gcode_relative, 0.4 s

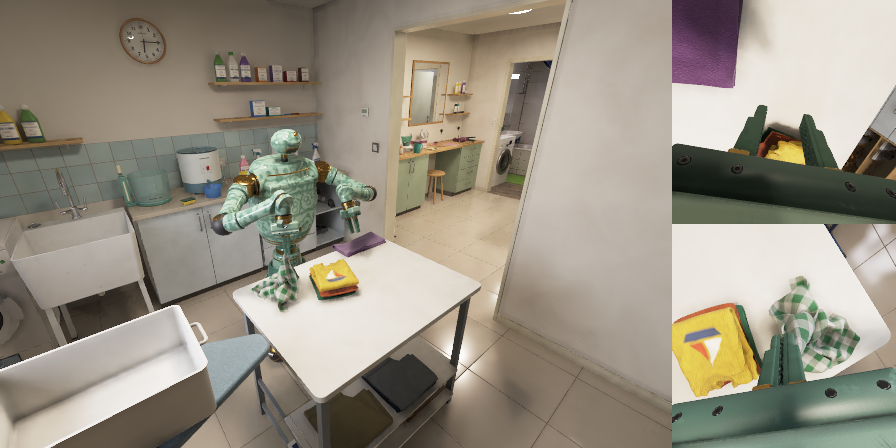R 531 -271 1029, 21 -9 -97, -42 -91 -1, 2. L 458 168 968, 43 -1 -90, 90 1 43, 39. Base. Camera 1550 -804 1637, -73 56 -40, 62 79 -2

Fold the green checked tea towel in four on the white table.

T1 G91 G1 X-25.8 Y-7.6 Z64.1 A-2.5 B-4.7 C5.8 S0.0
